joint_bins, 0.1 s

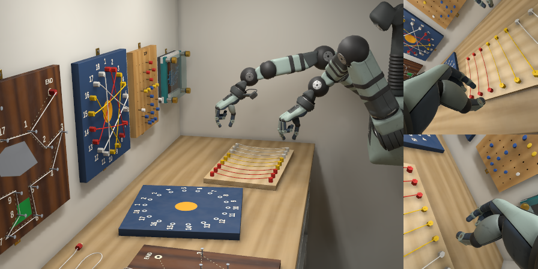R joints 132 -8 27 60 17 -34 -16, 654 2 969, -1 -1 -100, 93 36 -1, 16, tips 13 19 104, 14 58 105, 5 37 62, -8 34 55. L joints 154 17 63 130 71 -14 33, 406 113 966, -1 1 -100, -94 -35 0, 14, tips 13 -19 104, 14 -54 104, 5 -37 62, -9 -34 55. Torso joints 601. Base. Camera 261 1917 1482, 24 -93 -27, -97 -24 -1

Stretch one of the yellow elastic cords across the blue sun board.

123 126 128 130 124 135 126 45 129 132 127 128 125 127 128 128 128 128 128 128 119 113 124 120 125 132 140 37 128 122 127 129 134 127 128 128 128 128 128 128 128 128 128 128
